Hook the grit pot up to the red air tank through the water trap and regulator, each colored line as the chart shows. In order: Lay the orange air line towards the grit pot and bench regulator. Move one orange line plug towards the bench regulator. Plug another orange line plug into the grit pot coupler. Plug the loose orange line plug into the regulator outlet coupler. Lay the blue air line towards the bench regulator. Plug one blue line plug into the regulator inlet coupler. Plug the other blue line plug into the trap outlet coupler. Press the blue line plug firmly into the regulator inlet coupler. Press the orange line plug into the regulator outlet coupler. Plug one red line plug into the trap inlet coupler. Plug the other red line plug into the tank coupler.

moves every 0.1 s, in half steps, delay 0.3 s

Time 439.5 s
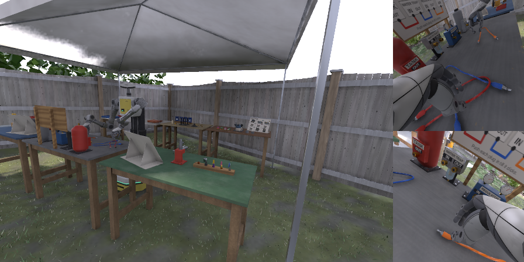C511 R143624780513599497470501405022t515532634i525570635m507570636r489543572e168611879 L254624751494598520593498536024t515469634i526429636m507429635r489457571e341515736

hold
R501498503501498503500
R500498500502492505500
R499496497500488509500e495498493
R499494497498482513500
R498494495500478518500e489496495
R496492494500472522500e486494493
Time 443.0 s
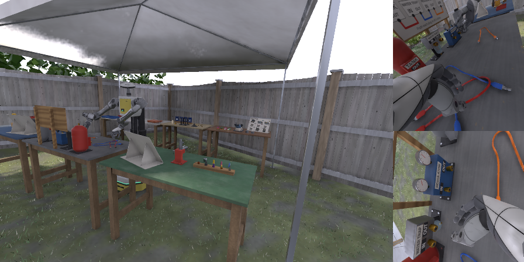C511 R153604751539533414438579502022t515532634i525570635m507570636r489543572e119575874 L253624751494598520593498536024t515469634i526429636m507429635r489457571e341515736

R501524534511436556500e479464501
R496522536511440552500e479462501
R490522535509444546500e481462502
R487522536510446545500e483466503
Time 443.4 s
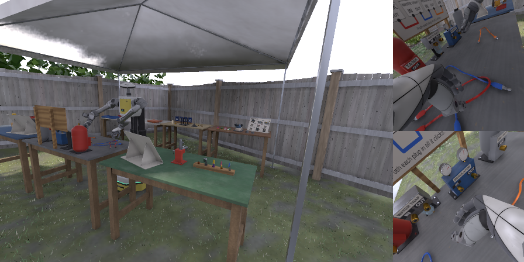C511 R156610758555561443417545468022t515532634i525570635m507570636r489543572e113566875 L254624751494598520593498536024t515469634i526429636m507429635r489457571e341515736

R485520535509448542500e486468502
R484516532508452539500e488470503
R483514532508458535500e490472502
R482514529507460532500e490474502
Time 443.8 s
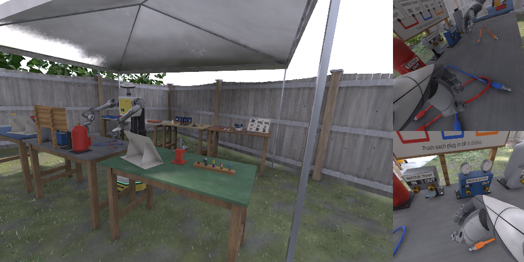C511 R154617767547583471426519435022t515532634i525570635m507570636r489543572e109559876 L253624751494598520593498536024t515469634i526429636m507429635r489457571e341515736

R482510524507464528500e493480501
R484508523508470526500e494482499
R485506522506474520500e495484502
R487506518505478518500
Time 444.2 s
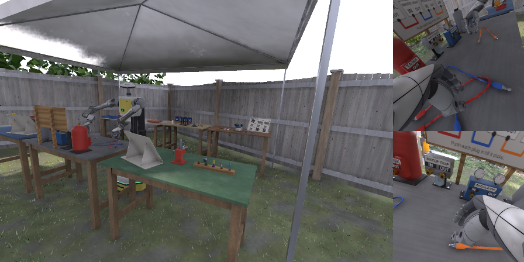C511 R149621774529595488448505415022t515532634i525570635m507570636r489543572e107552877 L253624751494598520593498536024t515469634i526429636m507429635r489457571e341515736

R489504514505482513500
R493502510502488510500
R497500507501492507500
hold
